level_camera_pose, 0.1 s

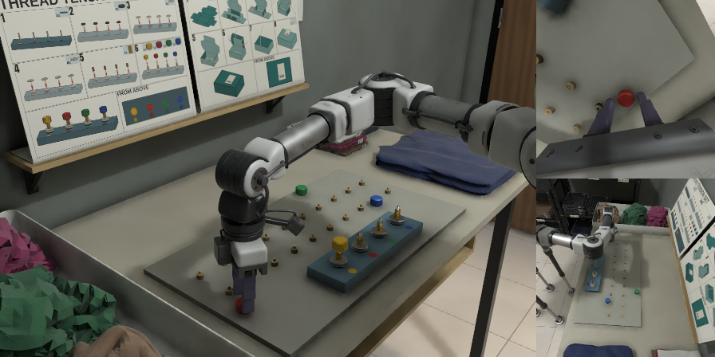R -38 554 769, 0 100 0, 31 0 -95, 42. Base. Camera 597, 0 40 92, 100 0 0
R490639442500600500531500405042 B500500500

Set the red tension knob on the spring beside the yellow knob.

R490641442499600500531500405042
